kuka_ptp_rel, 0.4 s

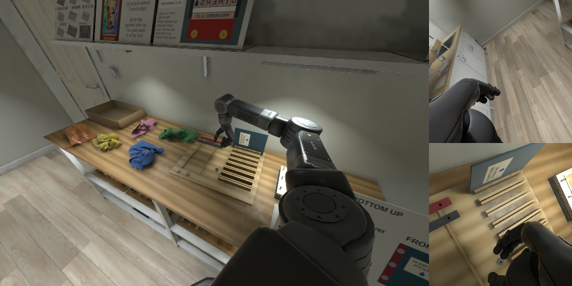R joints 66 68 -62 82 78 -97 143, 470 -481 154, 38 40 -84, -56 -62 -55, 28, tips 15 25 124, 23 68 126, 6 68 126, -10 40 66, -22 39 59. L joints 99 94 -60 141 83 -105 70, 279 382 343, 0 0 -100, -87 -50 0, 96, tips 15 12 123, 21 -106 124, 4 -106 125, -13 -107 122, -28 -104 102. Torso joints 379. Base. Head -43 39. Camera 58 -58 623, 57 -54 -63, -68 -73 0

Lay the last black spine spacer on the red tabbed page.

R: PTP_REL {A1 -0.02, A2 0.06, A3 0.02, A4 0.07, A5 0.03, A6 0.02, A7 0.01}
L: PTP_REL {A1 0.04, A2 0.03, A3 0.03, A4 0.05, A5 0.06, A6 -0.03, A7 0.02}
SET_base({forward 35.3, left 12.9, turn_left -0.01})
